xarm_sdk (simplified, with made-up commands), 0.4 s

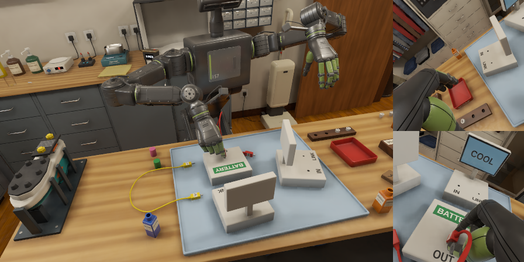R 480 -184 73, 5 28 -96, 98 -18 0, 4, tips 16 33 125, 16 59 125, 7 45 63, -11 43 56, -22 42 50. L 431 206 237, 0 -1 -100, -99 17 0, 96, tips 15 12 123, 21 -106 124, 4 -106 125, -13 -107 122, -28 -104 102. Base. Camera 1064 -431 612, -79 22 -57, 33 94 -9
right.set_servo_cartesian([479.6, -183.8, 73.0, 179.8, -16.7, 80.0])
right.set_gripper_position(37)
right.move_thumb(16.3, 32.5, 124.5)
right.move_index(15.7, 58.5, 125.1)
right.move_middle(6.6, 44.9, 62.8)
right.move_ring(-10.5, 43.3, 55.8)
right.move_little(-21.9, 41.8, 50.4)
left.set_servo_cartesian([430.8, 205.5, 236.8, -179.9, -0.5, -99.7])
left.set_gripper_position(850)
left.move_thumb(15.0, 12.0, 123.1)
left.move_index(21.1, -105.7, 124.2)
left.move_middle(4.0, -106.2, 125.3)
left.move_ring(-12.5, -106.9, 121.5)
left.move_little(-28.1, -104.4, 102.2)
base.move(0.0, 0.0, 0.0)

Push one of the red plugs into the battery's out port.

right.set_servo_cartesian([478.9, -184.0, 62.6, 180.3, -16.4, 79.8])
right.set_gripper_position(0)
right.move_thumb(18.8, 61.6, 112.5)
right.move_index(21.3, 31.4, 112.1)
right.move_middle(6.6, 44.9, 63.0)
right.move_ring(-10.7, 43.5, 55.6)
right.move_little(-22.1, 41.8, 50.2)
left.set_servo_cartesian([432.1, 205.3, 236.2, -180.0, -0.5, -99.7])
base.move(-0.1, 0.1, 0.0)
